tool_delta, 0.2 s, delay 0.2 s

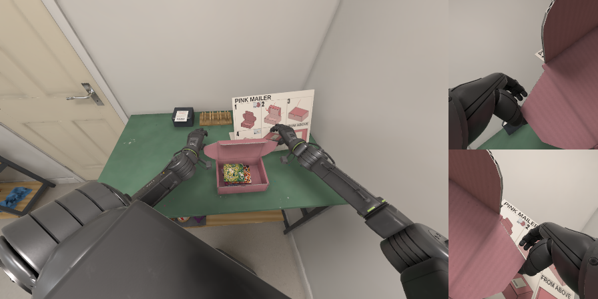R 219 474 471, -28 74 61, -17 -66 73, 32, tips 12 17 104, 17 62 105, 3 62 106, -11 62 102, -23 64 92. L -85 477 448, 19 74 64, -6 66 -75, 31, tips 12 -17 104, 18 -61 105, 3 -62 105, -10 -62 102, -23 -64 92. Base. Head 28 50. Camera 647, 0 77 64, 100 0 0

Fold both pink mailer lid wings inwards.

R514479487502500505499t502500501i500500500m500500500r500500500l500500500 L515519488498500495501t501500501i500499500m500500500r500500500l500500500 B500500500
